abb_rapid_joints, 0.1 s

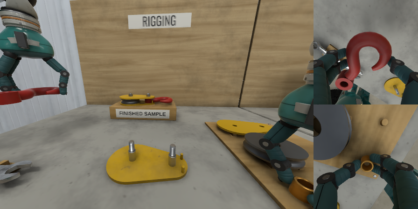R joints 93 74 -87 132 -90 75 53, 339 -204 21, 0 -1 -100, -92 -40 1, 15, tips 0 -16 145, 12 15 146, -12 16 146. L joints 75 76 -45 95 -86 105 -13, 470 349 140, -1 -1 -100, 64 -77 0, 68, tips 0 47 145, 12 -39 147, -12 -38 147. Torso joints 478. Base. Head 4 14. Camera 202 7 174, 97 7 -24, 7 -100 0
T_ROB_R: MoveAbsJ [93.0,74.0,-86.6,131.5,-89.6,74.8,53.1], vmax, fine, tool0;
T_ROB_R: g_MoveTo 14.7;
T_ROB_R: Set_thumb [0.0,-16.3,144.7];
T_ROB_R: Set_index [11.5,15.1,145.9];
T_ROB_R: Set_middle [-11.5,16.1,146.3];
T_ROB_L: MoveAbsJ [75.1,75.7,-45.4,94.7,-85.7,104.7,-13.3], vmax, fine, tool0;
T_ROB_L: g_MoveTo 68.4;
T_ROB_L: Set_thumb [0.0,46.7,145.4];
T_ROB_L: Set_index [11.5,-39.3,146.6];
T_ROB_L: Set_middle [-11.5,-38.3,146.9];
Set_torso [478.0];
Set_base [0.0,0.0,0.0];
Set_head [3.9,14.0];

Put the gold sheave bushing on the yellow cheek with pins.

T_ROB_R: MoveAbsJ [93.0,74.1,-86.5,131.5,-89.5,74.8,53.0], vmax, fine, tool0;
T_ROB_R: g_MoveTo 0.0;
T_ROB_R: Set_thumb [0.0,0.7,136.7];
T_ROB_R: Set_index [11.5,1.1,140.9];
T_ROB_R: Set_middle [-11.5,1.0,140.2];
T_ROB_L: MoveAbsJ [75.3,75.6,-45.4,94.6,-85.6,105.0,-13.3], vmax, fine, tool0;
T_ROB_L: g_MoveTo 53.5;
T_ROB_L: Set_thumb [0.0,20.3,141.5];
T_ROB_L: Set_index [11.5,-18.4,142.7];
T_ROB_L: Set_middle [-11.5,-18.4,143.5];
Set_base [0.0,0.1,0.0];
Set_head [3.8,14.0];
